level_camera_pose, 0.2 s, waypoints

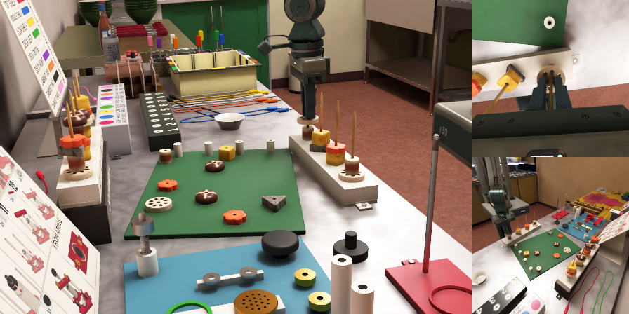R 140 324 1130, 3 100 0, -15 1 99, 13. Base. Camera 422, -2 35 94, 100 5 0
R535581532503600500485501599013 B500500500

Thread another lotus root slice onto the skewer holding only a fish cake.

R536580533517599502485501599013
